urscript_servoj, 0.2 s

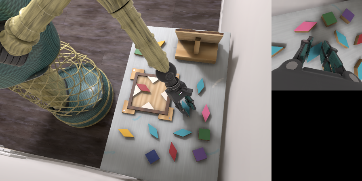R joints 126 2 -31 102 -29 -3 -103, 745 -619 39, 25 -51 -82, -90 -44 0, 33. Torso joints 596. Camera 600 -919 1077, -6 41 -91, 96 -24 -17
servoj([2.2009, 0.0341, -0.5396, 1.7881, -0.5146, -0.0602, -1.7932])
rq_move(179)
set_torso([0.596])

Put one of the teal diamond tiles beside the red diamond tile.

servoj([2.2409, 0.0409, -0.5361, 1.8071, -0.5396, -0.0608, -1.8136])
rq_move(201)
